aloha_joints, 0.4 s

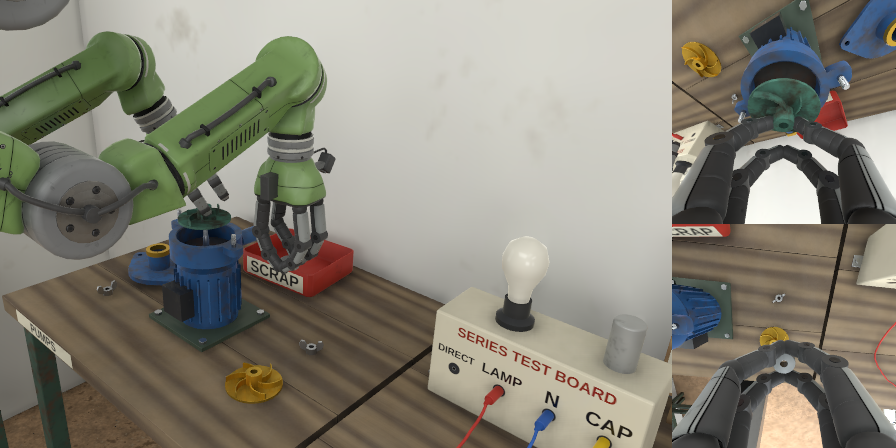R joints 4 -41 88 66 119 150 -160, 414 -219 202, 0 0 -100, 8 -100 0, 0, tips 19 -3 146, 18 6 147, -18 5 146, -18 -4 146. L joints -29 -39 74 84 34 -108 -55, 456 -8 223, 43 -23 -88, 48 88 0, 16, tips 19 16 146, 18 -17 146, -18 -4 145, -18 4 145. Torso joints 815. Base. Camera -141 -732 576, 73 57 -39, 63 -78 4
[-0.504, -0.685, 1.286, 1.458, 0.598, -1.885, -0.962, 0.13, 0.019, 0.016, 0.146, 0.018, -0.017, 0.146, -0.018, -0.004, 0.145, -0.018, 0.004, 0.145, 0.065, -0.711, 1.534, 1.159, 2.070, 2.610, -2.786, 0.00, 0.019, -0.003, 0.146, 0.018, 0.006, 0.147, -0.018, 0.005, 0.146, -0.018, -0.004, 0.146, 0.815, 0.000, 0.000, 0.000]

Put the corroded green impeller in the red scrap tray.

[-0.456, -0.562, 1.290, 1.343, 0.630, -1.903, -0.996, 0.01, 0.019, -0.020, 0.123, 0.018, 0.033, 0.109, -0.018, 0.039, 0.105, -0.018, -0.039, 0.105, 0.066, -0.706, 1.532, 1.154, 2.071, 2.610, -2.786, 0.00, 0.018, 0.022, 0.129, 0.018, -0.032, 0.119, -0.018, -0.031, 0.120, -0.018, 0.032, 0.119, 0.815, 0.000, 0.000, 0.000]
